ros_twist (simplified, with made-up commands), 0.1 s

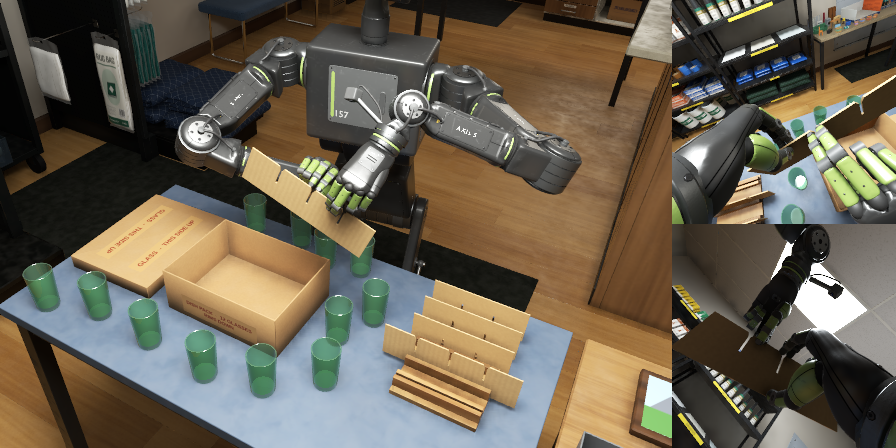R 456 2 325, 100 -5 -1, 3 37 93, 61, tips 15 9 124, 24 83 125, 7 86 126, -10 42 58, -22 41 53. L 481 64 338, 2 -37 -93, -99 12 -7, 0, tips 15 -39 124, 23 -53 125, 7 -52 125, -10 -40 63, -21 -39 57. Base. Camera 1361 344 981, -77 -24 -60, -33 95 3

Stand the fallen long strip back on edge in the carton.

right_twist: {linear: {x: 0.000, y: 0.000, z: 0.000}, angular: {x: 0.00, y: 0.00, z: 0.00}}
right_gripper: {position: 0.046}
right_thumb: {thumb_x: 0.000, thumb_y: 0.000, thumb_z: 0.000}
right_index: {index_x: 0.000, index_y: 0.000, index_z: 0.000}
right_middle: {middle_x: 0.000, middle_y: 0.000, middle_z: 0.000}
right_ring: {ring_x: 0.000, ring_y: 0.000, ring_z: 0.000}
right_little: {little_x: 0.000, little_y: 0.000, little_z: 0.000}
left_twist: {linear: {x: 0.000, y: 0.000, z: 0.000}, angular: {x: 0.00, y: 0.00, z: 0.00}}
left_gripper: {position: 0.000}
left_thumb: {thumb_x: -0.006, thumb_y: 0.000, thumb_z: 0.011}
left_index: {index_x: 0.000, index_y: 0.000, index_z: 0.000}
left_middle: {middle_x: 0.000, middle_y: 0.000, middle_z: 0.000}
left_ring: {ring_x: 0.000, ring_y: 0.000, ring_z: -0.014}
left_little: {little_x: -0.005, little_y: 0.002, little_z: -0.017}
cmd_vel: {linear: {x: 0.000, y: 0.000}, angular: {z: 0.00}}
